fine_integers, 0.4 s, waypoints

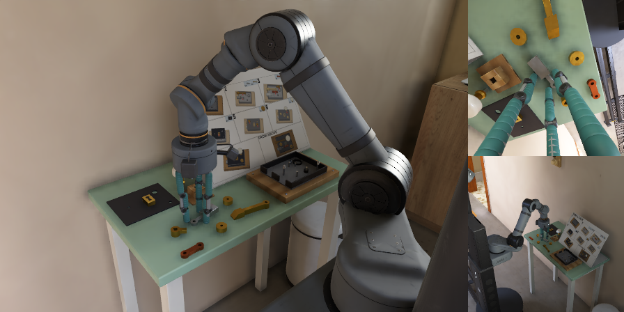R 519 13 15, 0 0 -100, -96 -27 0, 40. Base. Camera -94 402 558, 68 -56 -47, -63 -78 1
51878,1286,1498,-25029,18975,-5,3973,0,0,0

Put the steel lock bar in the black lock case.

51918,1348,1299,-25004,18978,-23,1384,1,-1,0
